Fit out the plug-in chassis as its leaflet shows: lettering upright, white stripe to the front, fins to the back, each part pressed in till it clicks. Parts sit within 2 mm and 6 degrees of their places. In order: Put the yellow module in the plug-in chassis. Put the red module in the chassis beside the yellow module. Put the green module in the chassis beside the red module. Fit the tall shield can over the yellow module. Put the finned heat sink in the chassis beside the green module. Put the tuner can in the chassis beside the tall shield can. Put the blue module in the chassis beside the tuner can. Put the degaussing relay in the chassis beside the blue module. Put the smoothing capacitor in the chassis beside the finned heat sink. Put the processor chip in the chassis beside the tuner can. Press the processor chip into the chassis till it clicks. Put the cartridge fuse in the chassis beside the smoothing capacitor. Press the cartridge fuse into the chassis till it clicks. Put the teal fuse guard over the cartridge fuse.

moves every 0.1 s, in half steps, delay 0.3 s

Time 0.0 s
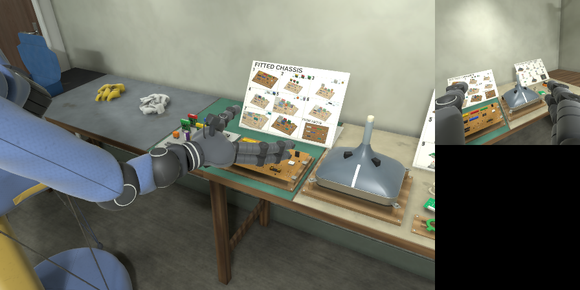C532 R520603426579507561558521421152t500408677i515590678m485590678e387515342

R498498502
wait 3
Re513504494
hold
Re517500492
Re517502492
Re519498492
Re519500492
Re519500492
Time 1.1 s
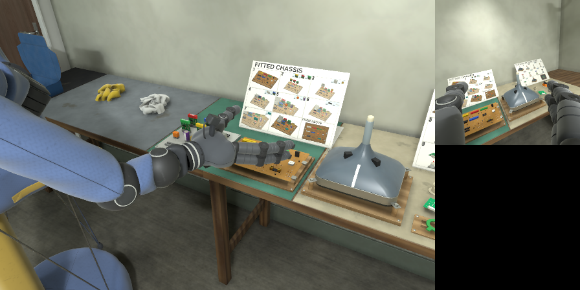C532 R520602426579507561558521421152t500408677i515590678m485590678e389513341

Re521500492
Re521498492
Re523498491
Re523498493
Re523498493
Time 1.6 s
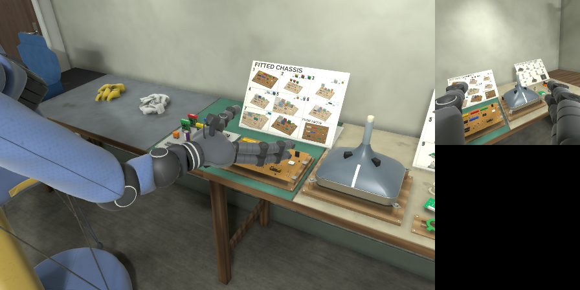C532 R520602426579507561558521422152t500408677i515590678m485590678e392512340

Re521498494
Re521498494
Re521500494
Re521498494
Re521500494
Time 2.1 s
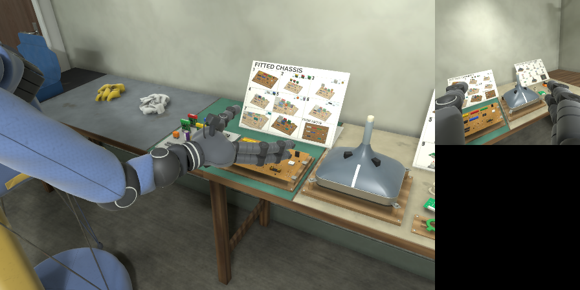C532 R520603426579507561558521422152t500408677i515590678m485590678e397509338

Re520500496
Re520498498
Re527492503
Re540482514
Re549478521
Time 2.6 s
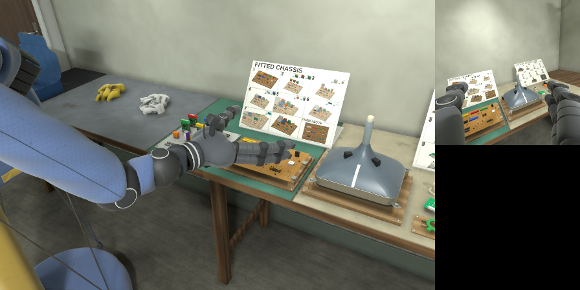C532 R520603426579507561558521422152t500408677i515590678m485590678e401508337

Re544480519
Re538488516
hold
Re517502504
hold
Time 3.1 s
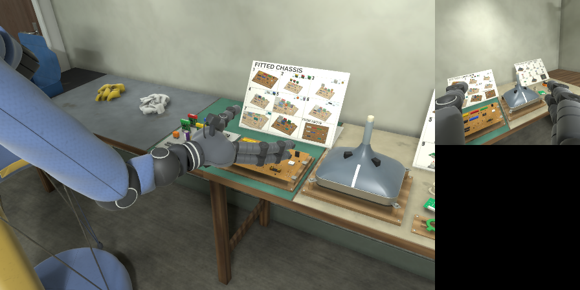C532 R520603426579507561558521421152t500408677i515590678m485590678e410501342

hold
hold
hold
R498494502
R498486502e506496499
R498476500e506484499
